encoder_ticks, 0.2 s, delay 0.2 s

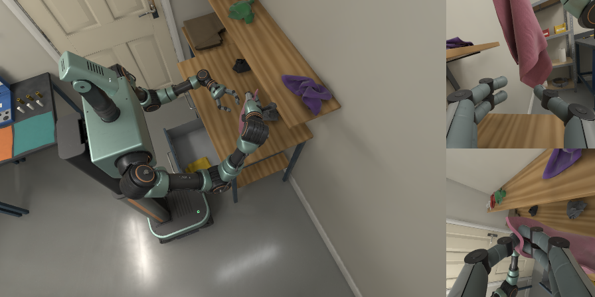R joints 47 4 110 63 -104 130, 562 -60 1335, 35 83 -44, 29 -54 -79, 0, tips 0 -8 146, 12 5 148, -12 4 147. L joints 8 16 93 101 -71 -7, 536 111 1079, 32 -95 -3, -90 -30 -32, 37, tips 0 28 146, 12 -27 146, -12 -27 146. Torso joints 807. Base. Camera 286 -613 2148, 10 43 -90, 93 -35 -6
2582,2094,3298,2766,865,3530,0,0,-8,146,12,5,148,-12,4,147,2140,2235,3104,3199,1240,1968,37,0,28,146,12,-27,146,-12,-27,146,807,0,0,2048

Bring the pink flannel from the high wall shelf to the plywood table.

2580,2097,3301,2788,860,3454,0,0,15,133,12,-17,137,-12,-13,137,2218,2210,2999,3209,1164,1989,37,0,28,146,12,-27,147,-12,-27,147,807,0,0,2048
